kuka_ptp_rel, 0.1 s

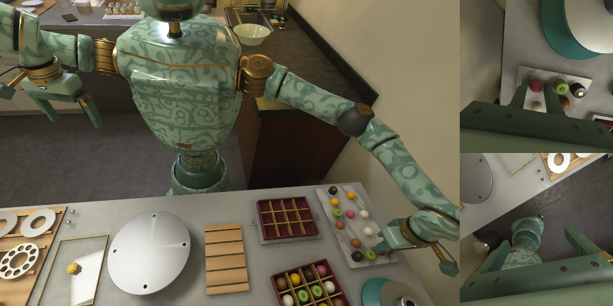R joints 136 52 -93 127 -97 119 -144, 343 -200 284, 0 1 -100, 0 -100 -1, 110. L joints 83 73 -83 48 -117 96 -40, 438 680 29, 0 0 -100, 26 -97 0, 33. Torso joints 288. Base. Camera 707 243 659, -66 -7 -75, -16 99 4

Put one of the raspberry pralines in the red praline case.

L: PTP_REL {A1 0.06, A2 -0.14, A3 -0.06, A4 -0.23, A5 -0.02, A6 0.07, A7 -0.12}
